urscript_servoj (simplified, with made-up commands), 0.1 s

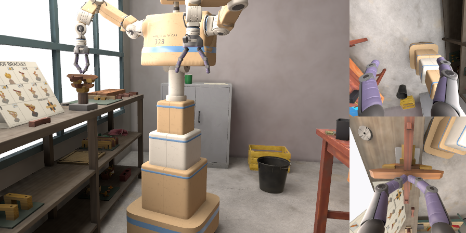R joints -25 129 3 117 -50 20 31, 304 -467 1048, 0 0 -100, -22 98 0, 0, tips 0 -8 146, 0 6 147. L joints 110 34 -105 97 -84 15 -119, 410 273 1066, 0 0 -100, 0 -100 0, 126, tips 0 75 146, 0 -74 147. Torso joints 592. Base. Camera 1616 779 1078, -89 -43 -17, -44 90 1
right: servoj([-0.4327, 2.2517, 0.0534, 2.0342, -0.8748, 0.3428, 0.5471])
right: rq_move(255)
right: set_thumb([0.000, -0.008, 0.146])
right: set_index([0.000, 0.006, 0.147])
left: servoj([1.9145, 0.5985, -1.8389, 1.6858, -1.4619, 0.2649, -2.0749])
left: rq_move(0)
left: set_thumb([0.000, 0.075, 0.146])
left: set_index([0.000, -0.074, 0.147])
set_torso([0.592])
set_base([0.000, 0.000, 0.0000])

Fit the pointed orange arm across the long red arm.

right: servoj([-0.4482, 2.2464, 0.0545, 2.0312, -0.8665, 0.3313, 0.5442])
right: set_thumb([0.000, 0.001, 0.142])
right: set_index([0.000, -0.007, 0.141])
set_base([0.000, 0.000, -0.0002])
